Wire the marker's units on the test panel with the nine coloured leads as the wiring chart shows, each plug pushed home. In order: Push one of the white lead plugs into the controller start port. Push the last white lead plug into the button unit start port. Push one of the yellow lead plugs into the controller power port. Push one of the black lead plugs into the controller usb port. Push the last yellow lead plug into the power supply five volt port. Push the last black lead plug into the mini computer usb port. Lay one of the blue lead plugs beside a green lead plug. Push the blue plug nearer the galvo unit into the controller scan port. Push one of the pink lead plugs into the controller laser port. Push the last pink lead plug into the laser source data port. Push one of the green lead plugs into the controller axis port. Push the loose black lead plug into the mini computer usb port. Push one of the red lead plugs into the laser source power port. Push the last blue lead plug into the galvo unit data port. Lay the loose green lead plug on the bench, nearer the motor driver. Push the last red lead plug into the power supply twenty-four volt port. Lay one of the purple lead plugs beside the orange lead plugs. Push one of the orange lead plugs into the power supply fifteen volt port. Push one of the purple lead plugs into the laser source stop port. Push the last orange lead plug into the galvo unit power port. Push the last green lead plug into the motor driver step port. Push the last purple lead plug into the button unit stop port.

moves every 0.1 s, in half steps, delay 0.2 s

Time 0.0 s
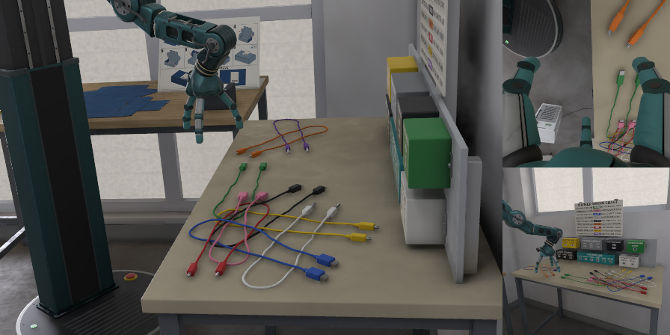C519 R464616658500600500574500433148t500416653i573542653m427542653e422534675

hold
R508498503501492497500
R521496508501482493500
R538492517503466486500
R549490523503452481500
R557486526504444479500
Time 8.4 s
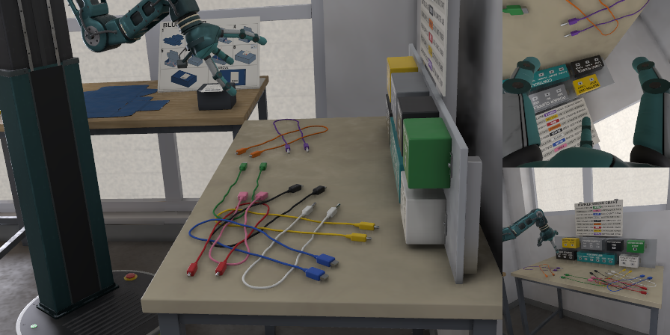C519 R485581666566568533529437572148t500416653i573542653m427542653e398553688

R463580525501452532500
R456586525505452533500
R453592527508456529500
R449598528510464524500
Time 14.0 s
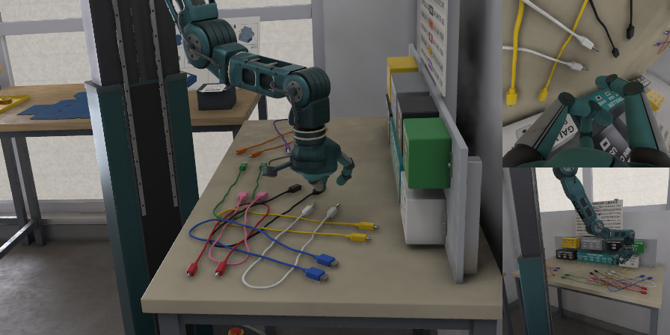C519 R530621557526576559530435570037t500529607i522513652m478513652e475550581

hold
hold
hold
hold
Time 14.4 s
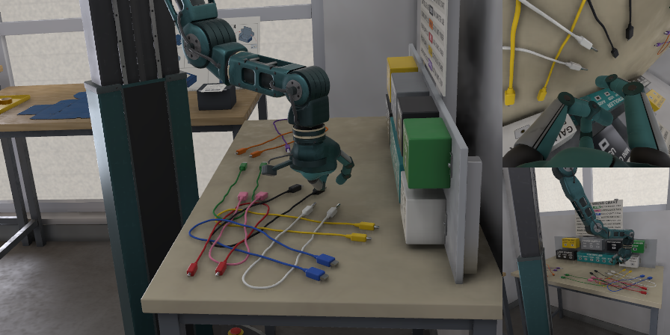C519 R530621557526576559530435570037t500529607i522513652m478513652e475550581

R500510504500502500500
R500524504500504500500
R502540506500506500500
R502552506500506500500
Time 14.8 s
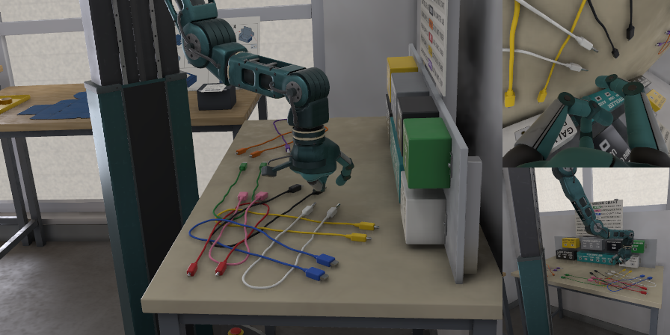C519 R530624558527576559531435570037t500529607i522513652m478513652e475550581

R502556506498506501500
R502554504498506501500
R501542502
R500528500
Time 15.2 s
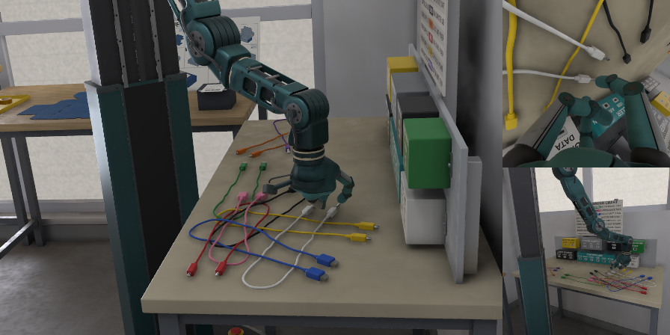C519 R530635559529576558534436568037t500529607i522513652m478513652e478547579

R502514499
R500508500
hold
hold
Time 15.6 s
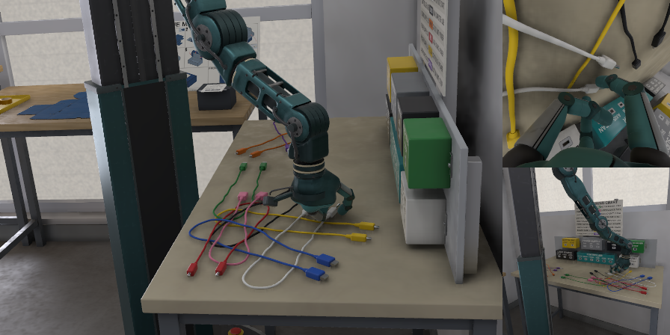C519 R531639559529576557535436568037t500529607i522513652m478513652e481545576

hold
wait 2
Ri490494500m510494500
Ri483490494m517490494
Ri483490492m517490492
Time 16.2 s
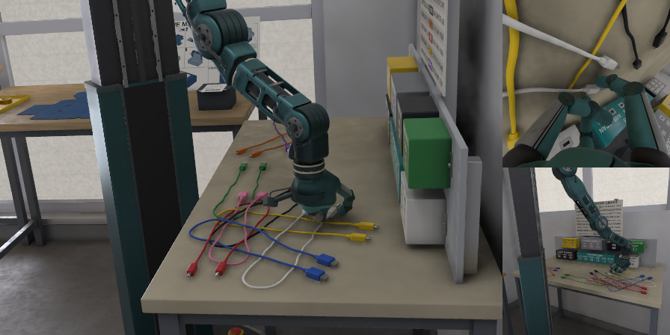C519 R530639559529577557535436568034t500529607i520512653m480512653e481545576

Ri482489488m518489488
Ri482490488m518490488
Ri482490488m518490488
hold
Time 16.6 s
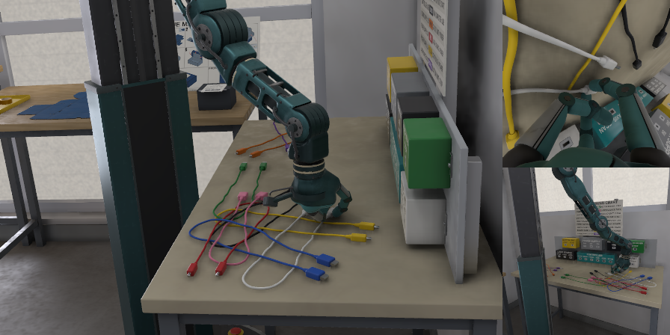C519 R530639559529577557535436568021t500529607i512507650m488507650e481545576

hold
Rt500500498
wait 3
R503492507
R507484521
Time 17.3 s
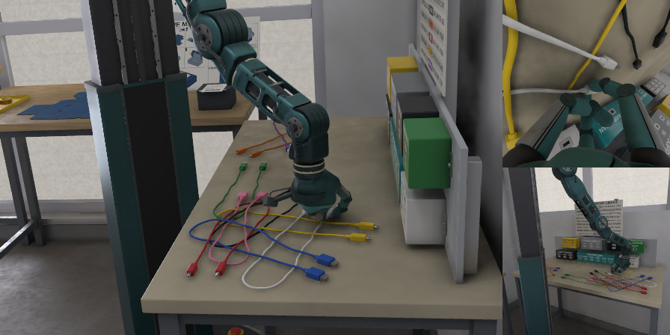C519 R530639559529577557535436568021t500529605i512507650m488507650e481545576

R519480559
R529480594
R531472609500508500500
R525462605502520499500
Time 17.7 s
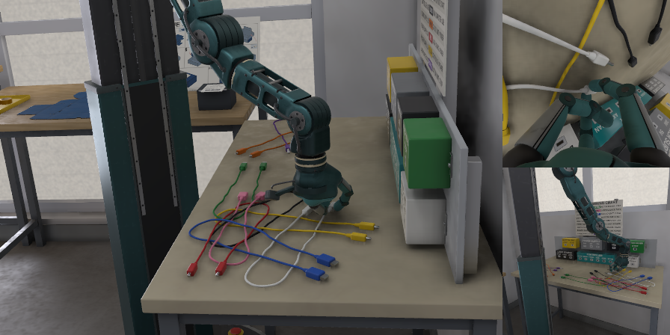C519 R533636567529577557535436569021t500529605i512507650m488507650e476551587

R516464600502532499500
R509474594502540499500
R506484586502544499500
R505492583504544498500
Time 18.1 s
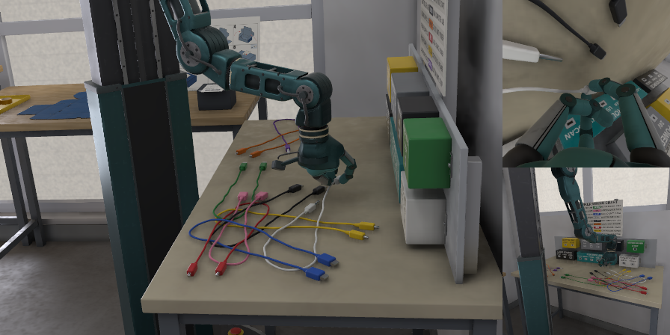C519 R538629589538577550546437562021t500529605i512507650m488507650e465557601

R507496577504542498500
R507498573502542499500
R506498571502540499500
R506498569502538499500
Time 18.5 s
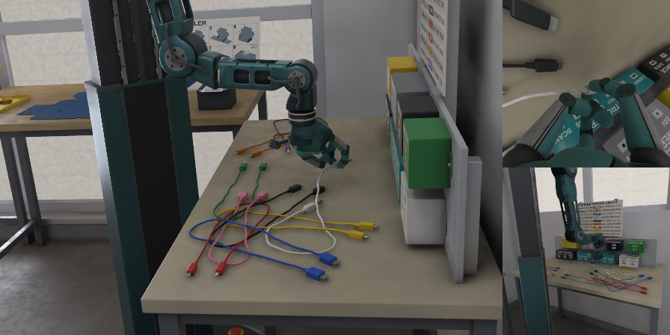C519 R539627606552577537563436544021t500529605i512507650m488507650e456559608

R507498569502538499500
R509498568502538499500
R512500569502538499500
R516500569502538499500
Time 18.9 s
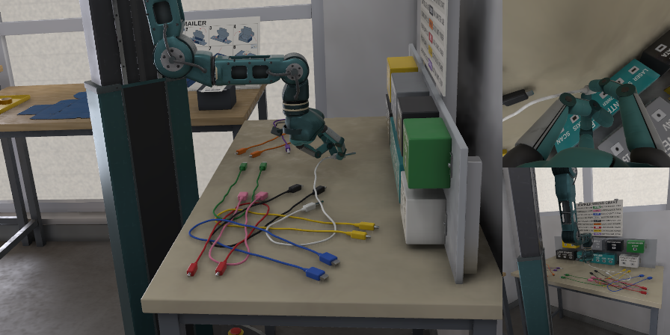C519 R541627620561577520572436525021t500529605i512507650m488507650e454559610

R523500570502540499500
R533504568502540499500
R554512562502538499500
R569520551503534501500
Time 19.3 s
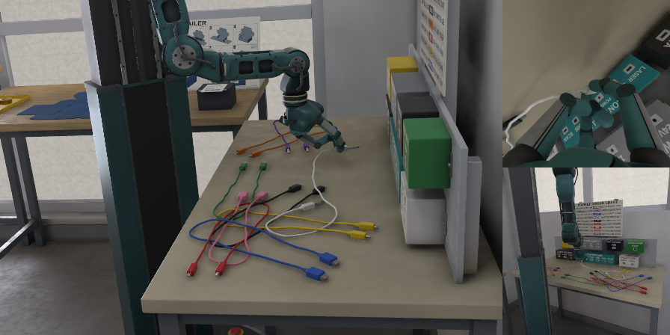C519 R545627634565576502576435503021t500529605i512507650m488507650e461558615

R564522527501522502500
R548522506
R526516495
R513506495
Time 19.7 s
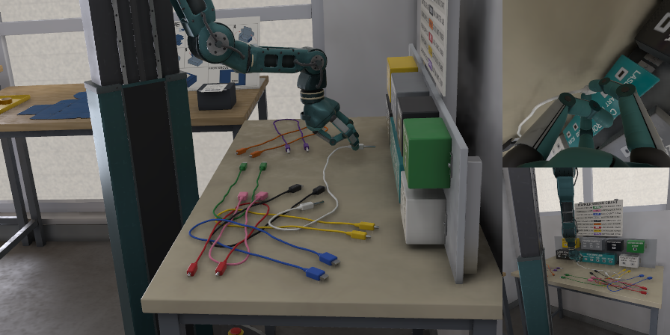C519 R557631643564576489575435488021t500529605i512507650m488507650e478553623

R503502497
hold
hold
hold
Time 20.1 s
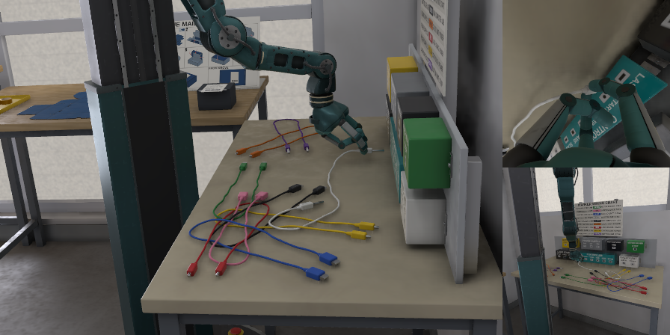C519 R560633642564576489575435488021t500529605i512507650m488507650e480552623

hold
hold
hold
hold
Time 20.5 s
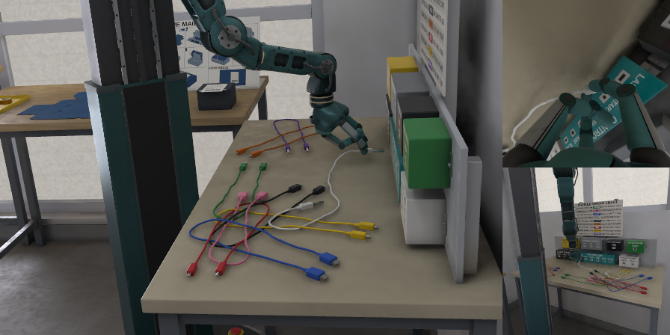C519 R560633642564576489575435488021t500529605i512507650m488507650e480552623

R501498497
R504496494
R505496491
R502496490
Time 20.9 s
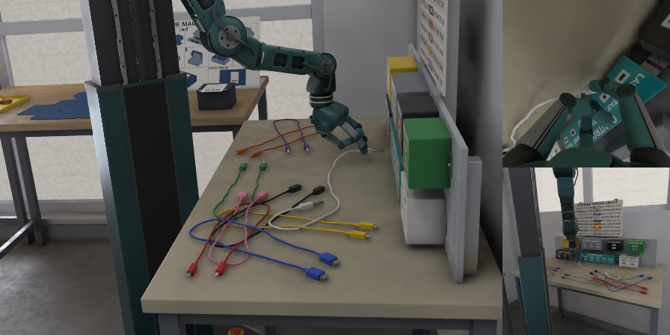C519 R560633642564576490575435488021t500529605i512507650m488507650e480552623

R502496490
R502498490502500499500
R503496492
R502496490
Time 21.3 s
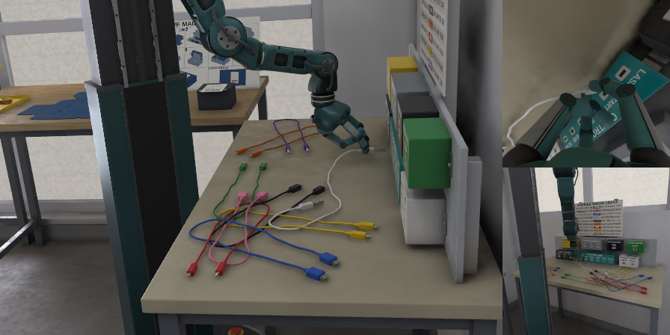C519 R561632640564576490575436488021t500529605i512507650m488507650e480552622

R502496490
R502498490
R503498492499500498500
R505496491
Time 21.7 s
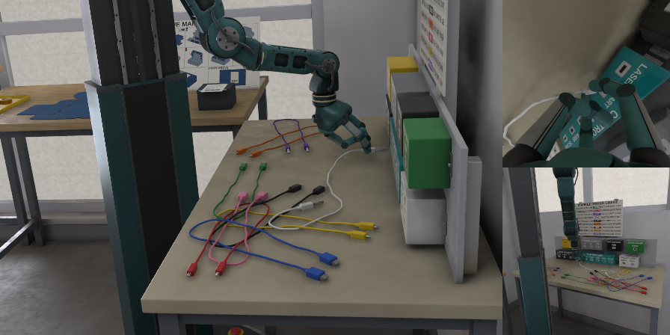C519 R562631638564576490575435487021t500529605i512507650m488507650e480552621

R505498491
R508498492
R509500496
R510500498
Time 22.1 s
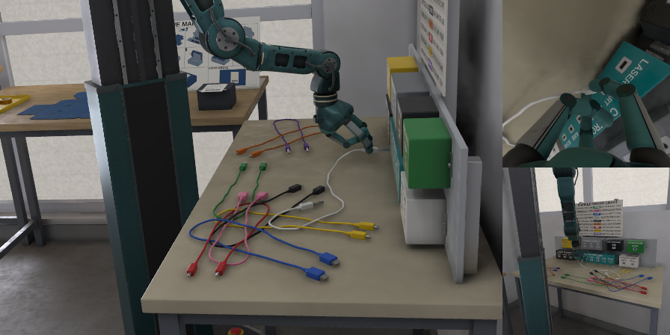C519 R563631636565576490575435487021t500529605i512507650m488507650e480552620

R510500498
R510498498
R510500498
R510500498
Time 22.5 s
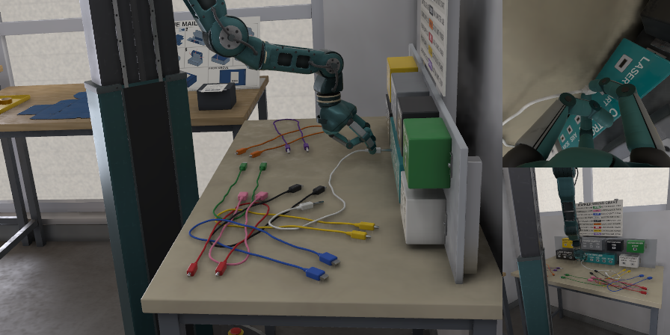C519 R565631636565576490575435487021t500529605i512507650m488507650e482551621

R510500498
R513498499
R514498498
R518498497
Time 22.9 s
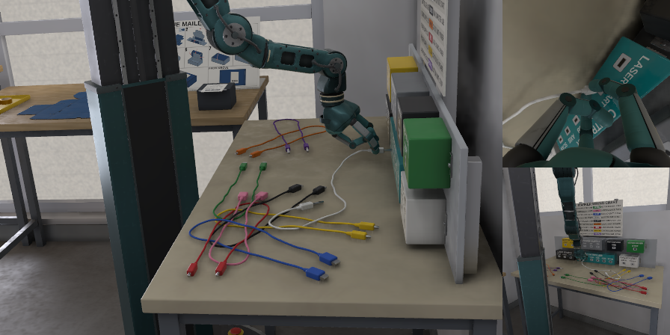C519 R566631635564576490575435487021t500529605i512507650m488507650e484550621

R518500497
R516500497
R518498497
R521498498
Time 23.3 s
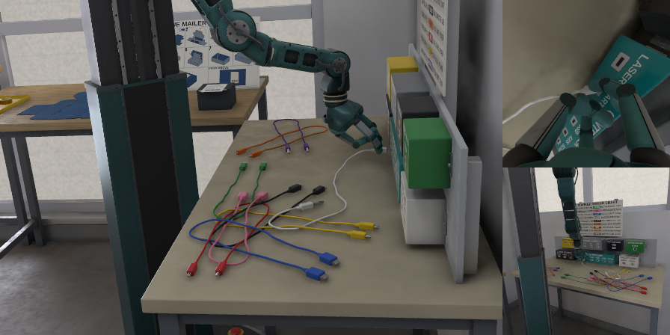C519 R568631635564576490575435487021t500529605i512507649m488507649e487549621

R524498496
R529496496t500500502
R531496496
R531498496
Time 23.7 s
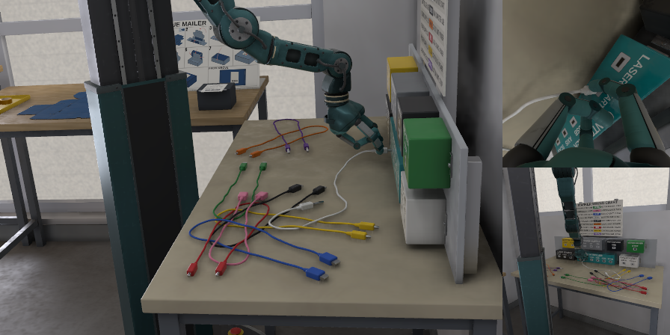C519 R569631635564576490575436488021t500529605i512507649m489507649e489547622

R526498495t500500499
R524496496t500500498
R502500499500500500500
hold
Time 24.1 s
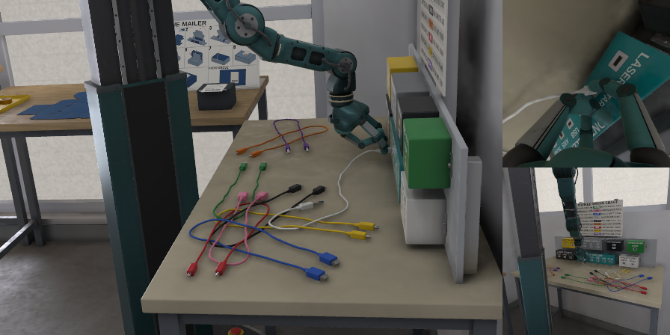C519 R571631635564576490575436488021t500529606i512507649m489507649e492546622

R504502500500500500500
hold
hold
hold
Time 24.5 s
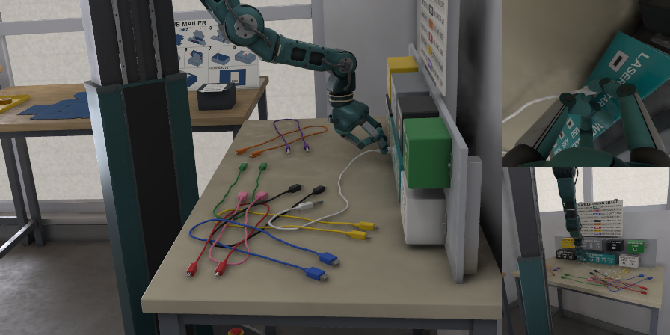C519 R571631635564576490575435488021t500529605i512507649m488507649e491547622

R502498499
R500498500
R500498500
hold
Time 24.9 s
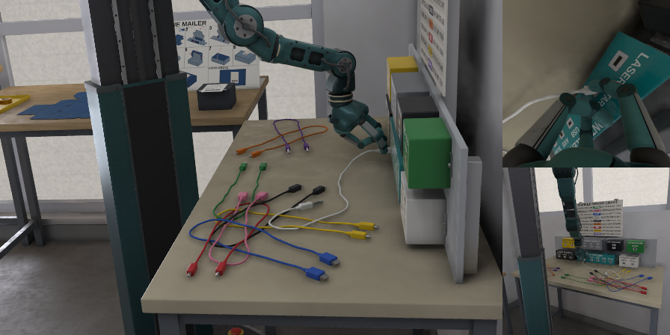C519 R571631635564576490575435488021t500529605i512507649m488507649e490547622

hold
Ri509505498m491505498
Rt500500501
Ri509505498m491505498
Rt500500502i511506501m489507501
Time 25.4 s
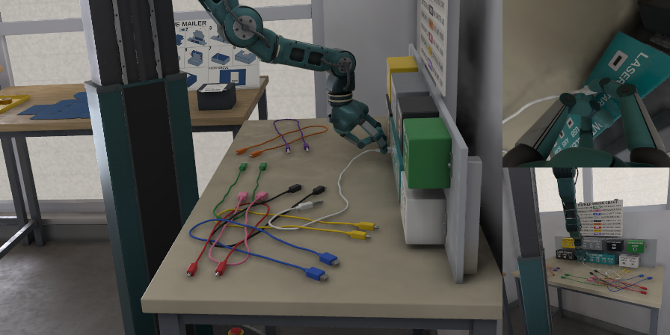C519 R571631635564576490575435488025t500529605i514508648m486508648e490547622

Ri505503503m495503503
Ri501500504m499501504
Ri498499504m502499504
hold
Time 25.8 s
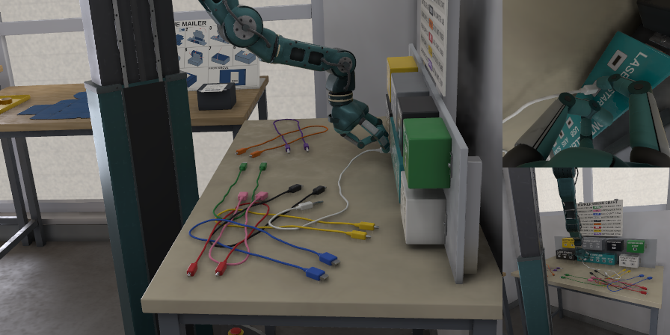C519 R571631635564576490575435488041t500529607i525514649m475514649e490547622

Rm502499501
hold
hold
R490488502
R477476503
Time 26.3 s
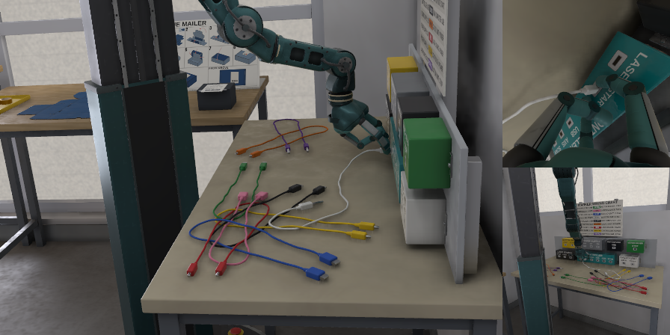C519 R571631635564576490575435488037t500529607i523513652m478513652e490547622

R452464501500498500500
R431458492500492500500
R418466461500480500500
R417478429500468500500
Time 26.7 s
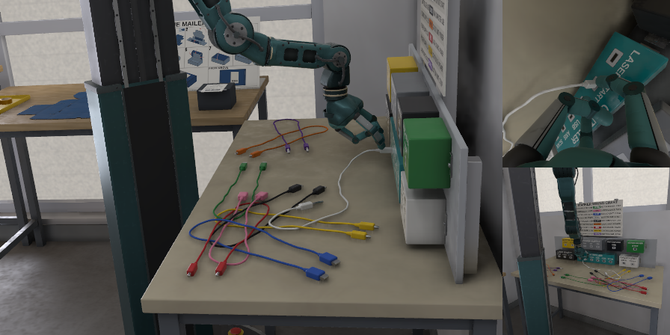C519 R564625635564576491576435489037t500529607i523513652m478513652e477554619

R425490410500462500500
R437496407499460498500
R446500410497462499500
R450502413497464499500
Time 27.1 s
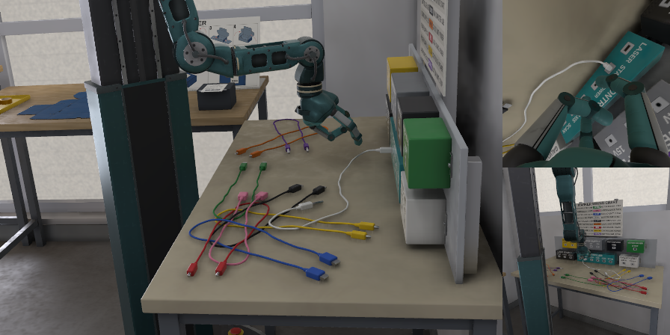C519 R548621621564576506576436506037t500529607i523513652m478513652e458559610

R453502416498466501500
R454502417498466501500
R456502417498466501500
R455502415497464499500
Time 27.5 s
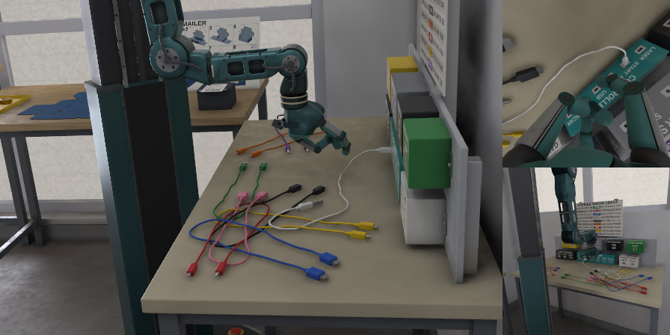C519 R538621603560576523572435526037t500529607i523513652m478513652e451560608

R457502414497464499500
R454502413498464501500
R453502409498462501500
R455502410498462501500
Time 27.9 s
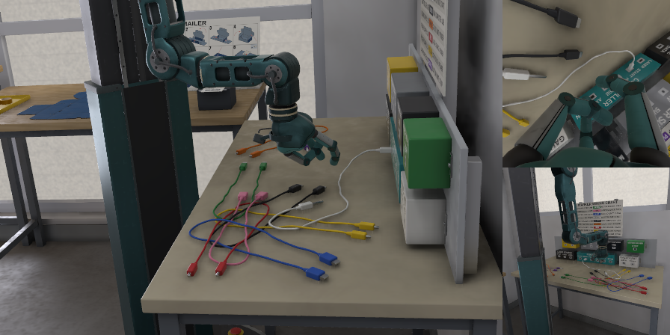C519 R528621586553576538562435544037t500529607i523513652m478513652e453559605

R461502423498466501500
R469502442498474501500
R480502463498484501500
R490500481498492501500
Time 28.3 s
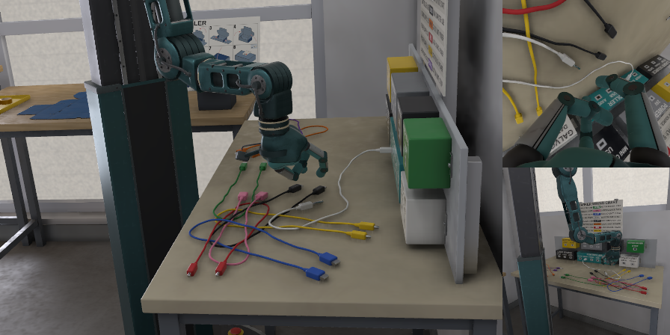C519 R519621569542576550548435558037t500529607i523513652m478513652e459558597

R497500493
hold
hold
hold
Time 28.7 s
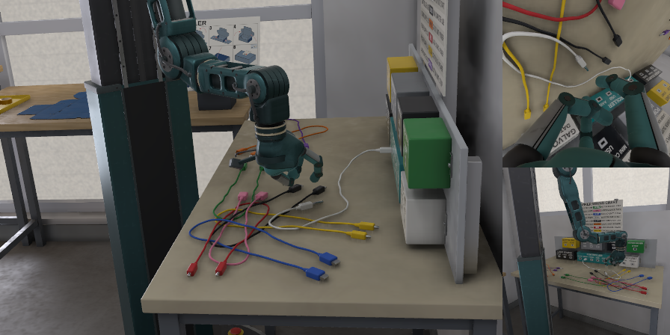C519 R517621565539576552545435561037t500529607i523513652m478513652e460558595

hold
hold
R499508507500510500500
R499518513500520500500
R499528522501534502500
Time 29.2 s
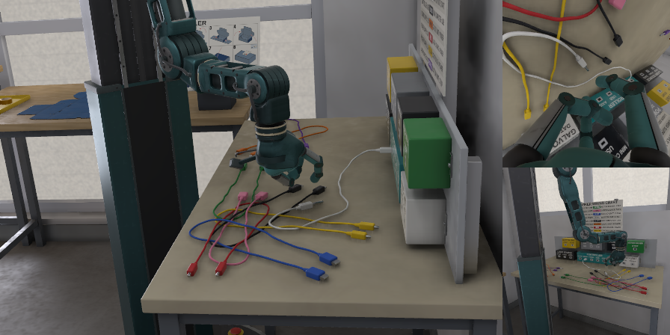C519 R517622565540576551547435560037t500529607i523513652m478513652e459558596

R497536528501544502500
R495546530500546500500
R497550529500544500500
R500548520500530500500
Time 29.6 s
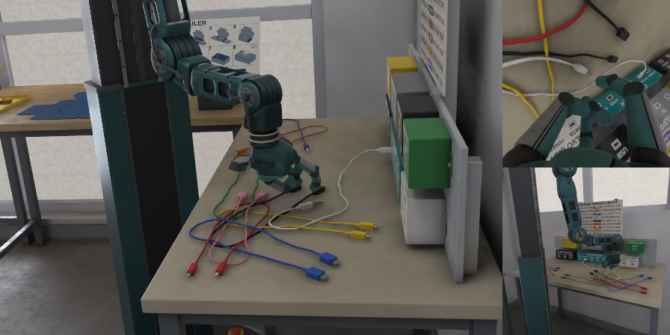C519 R517630570552577538562436545037t500529607i523513652m478513652e453559603

R501540508500514500500
R501528502
R500516500
hold
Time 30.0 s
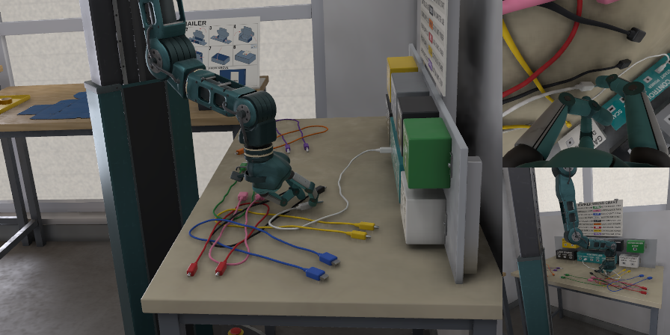C519 R517638573557577530568436535037t500529607i523513652m478513652e452559605

hold
hold
R500500500
hold
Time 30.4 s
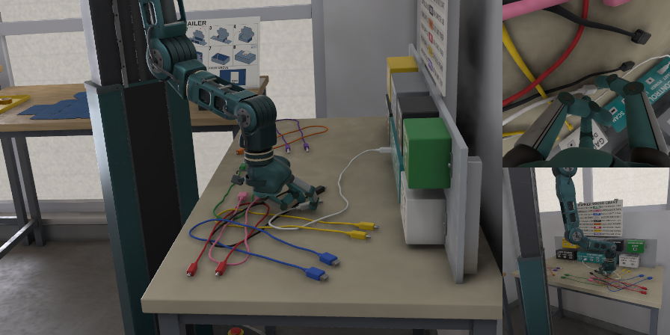C519 R517639573557577530568436535037t500529607i523513652m478513652e452559604

hold
hold
R497500497
R493500494
hold
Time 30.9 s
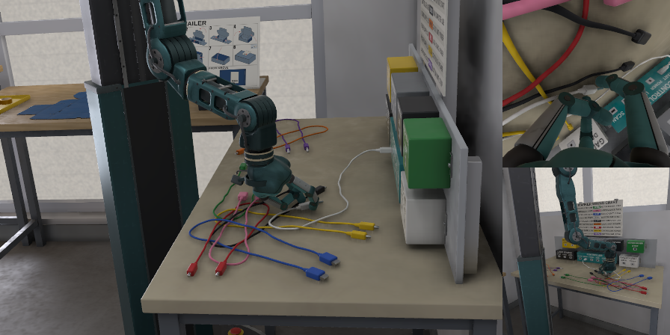C519 R517639573557577530568436536037t500529607i523513652m478513652e452559604

R497500497
hold
hold
hold
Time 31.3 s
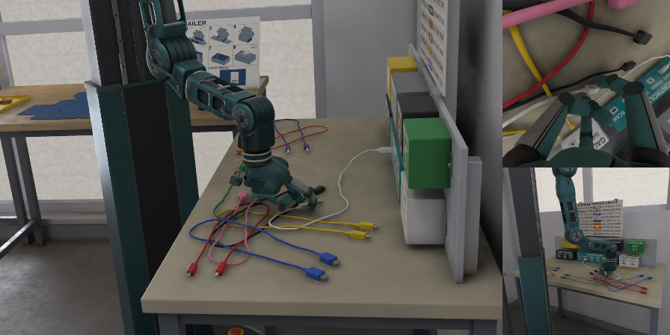C519 R516639572557577530568436535037t500529607i523513652m478513652e452559604

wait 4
Ri490494501m511493500
Ri484491494m516490494
Ri482490492m517490492
Ri482489489m518489488
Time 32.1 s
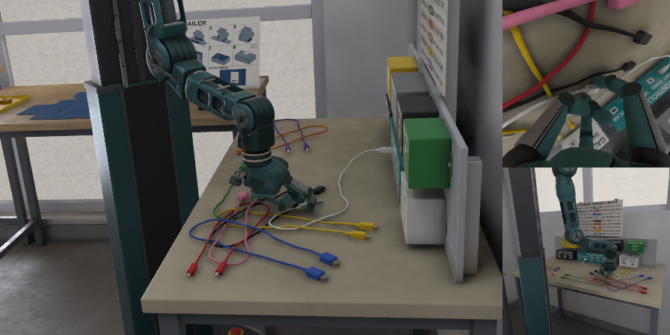C519 R516639572557577530568436535025t500529607i515509652m486508652e452559604

Ri482490488m518490488
Rm518490488
hold
Rt500500499
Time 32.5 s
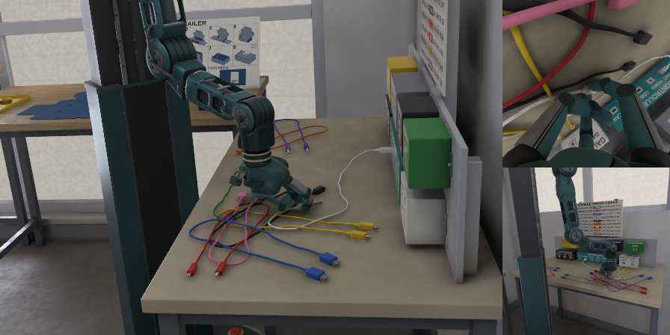C519 R516639572557577530568436535021t500529607i512507650m489507650e452559604

Rt500500498
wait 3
R510486513
R523472529
R542466554
R555468574500498500500
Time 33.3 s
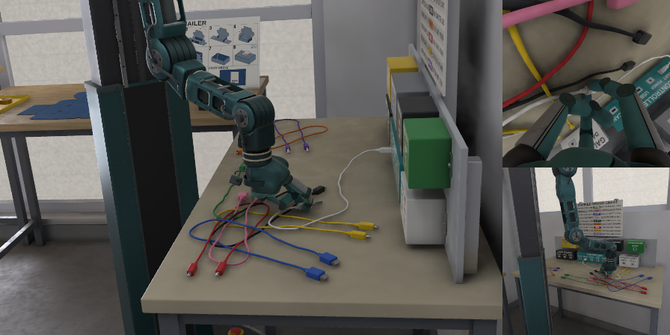C519 R518637573557577530568436535021t500529605i512507650m489507650e451560606

R555462588499496498500
R545454592499494498500
R534452596502492499500
R526456602504490498500
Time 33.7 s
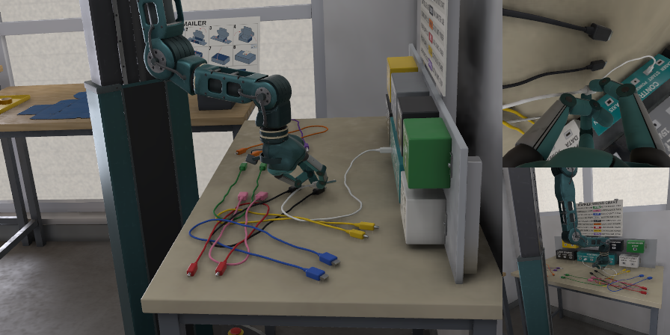C519 R528629589556577530567436537021t500529605i512507650m489507650e449560608

R519462605503490497500
R517464606503488497500
R515466607503486497500
R515468607505486496500
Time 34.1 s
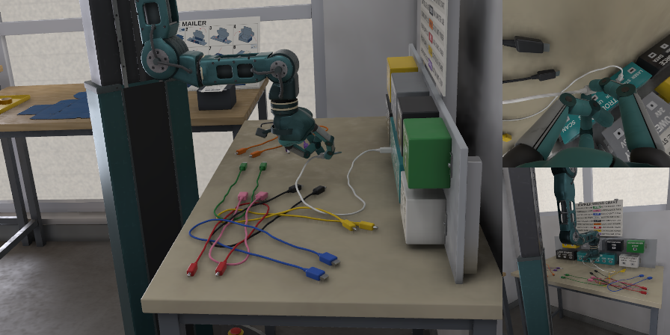C519 R533620611555576534564435541021t500529605i512507650m489507650e447560609

R513468607505486496500
R513468607505486496500
R513468607506486493500
R513470607506488493500
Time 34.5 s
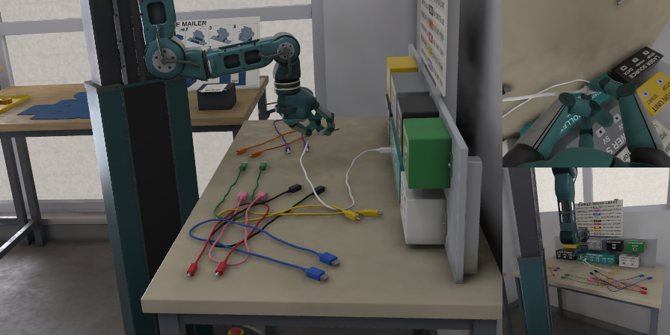C519 R535614634553574540558433546021t500529605i512507650m489507650e450560610

R513470607507488495500
R515470607507486495500
R518472608508486494500
R518474608508488494500
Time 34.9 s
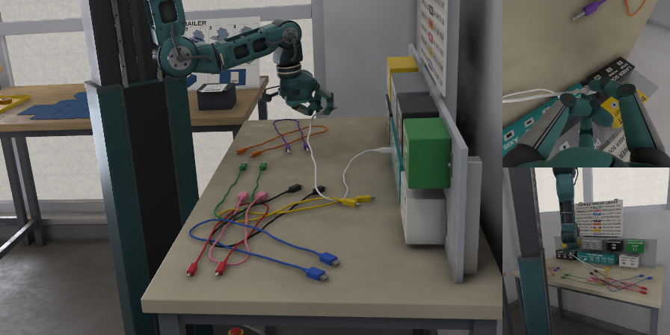C519 R537608654553571546552430548021t500529605i512507650m489507650e454559612

R524474607508488492500
R531476604508490492500
R544484594507498495500
R554492577504510498500
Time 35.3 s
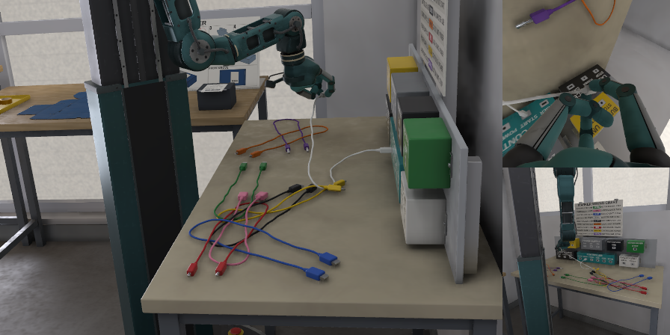C519 R542601680552565555543424549021t500529605i512507650m489507650e466557622

R547498534499530503500
R530500494496550506500
R521502472495560509500
R519502468495562509500
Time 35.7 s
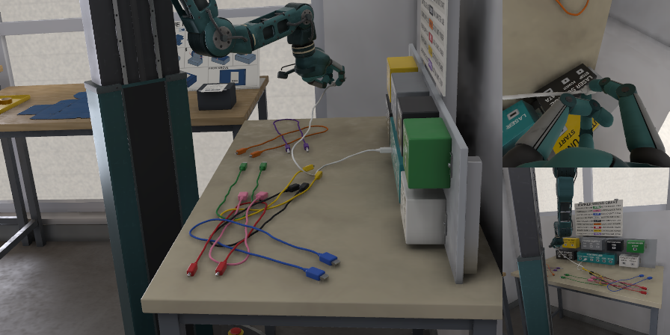C519 R552600692559565548550424541021t500529605i512507650m489507650e474552631

R522502469497562508500
R524504470498562510500
R527504471498562512500
R529502472500560511500
